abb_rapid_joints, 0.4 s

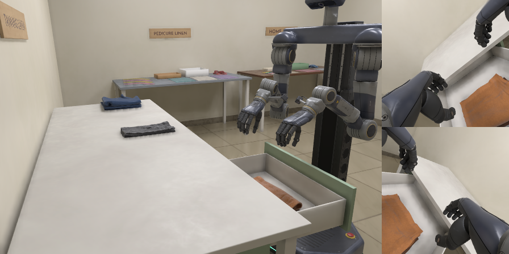R joints -7 3 -16 119 -12 -74 11, 452 -85 897, 21 -2 -98, 96 17 20, 52, tips 15 13 124, 21 81 125, 4 80 125, -13 81 122, -27 83 109. L joints 29 4 -41 118 4 -73 -4, 465 119 898, 20 -2 -98, -94 28 -20, 53, tips 15 -13 124, 21 -81 125, 4 -81 125, -12 -81 121, -27 -83 109. Torso joints 584. Base. Camera 1424 783 1301, -57 -77 -28, -80 60 -3
T_ROB_R: MoveAbsJ [-7.0,2.6,-16.2,119.0,-12.3,-74.3,10.8], vmax, fine, tool0;
T_ROB_R: g_MoveTo 52.5;
T_ROB_R: Set_thumb [15.1,12.9,124.3];
T_ROB_R: Set_index [20.6,80.6,125.4];
T_ROB_R: Set_middle [4.1,80.2,125.1];
T_ROB_R: Set_ring [-12.6,80.8,121.9];
T_ROB_R: Set_little [-27.4,82.5,109.3];
T_ROB_L: MoveAbsJ [28.9,4.4,-40.7,118.5,4.0,-73.2,-3.7], vmax, fine, tool0;
T_ROB_L: g_MoveTo 52.9;
T_ROB_L: Set_thumb [15.2,-13.0,124.1];
T_ROB_L: Set_index [21.1,-81.0,124.9];
T_ROB_L: Set_middle [3.8,-80.8,125.2];
T_ROB_L: Set_ring [-12.5,-80.6,121.3];
T_ROB_L: Set_little [-27.4,-82.7,109.1];
Set_torso [584.1];
Set_base [0.0,0.0,0.0];

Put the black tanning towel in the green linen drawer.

T_ROB_R: MoveAbsJ [-7.1,2.7,-16.2,118.9,-12.3,-74.2,10.9], vmax, fine, tool0;
T_ROB_R: g_MoveTo 52.2;
T_ROB_R: Set_thumb [15.1,13.0,124.3];
T_ROB_R: Set_index [20.5,80.9,124.8];
T_ROB_R: Set_middle [4.5,80.8,124.4];
T_ROB_R: Set_ring [-12.6,80.8,121.8];
T_ROB_R: Set_little [-28.1,81.7,109.7];
T_ROB_L: MoveAbsJ [28.9,4.5,-40.7,118.4,4.1,-73.2,-3.7], vmax, fine, tool0;
T_ROB_L: g_MoveTo 53.1;
T_ROB_L: Set_thumb [15.3,-12.6,124.2];
T_ROB_L: Set_index [21.1,-80.8,124.9];
T_ROB_L: Set_middle [3.7,-80.5,124.9];
T_ROB_L: Set_ring [-12.5,-80.7,121.2];
T_ROB_L: Set_little [-27.1,-83.2,109.4];
Set_base [-12.9,-98.4,5.7];
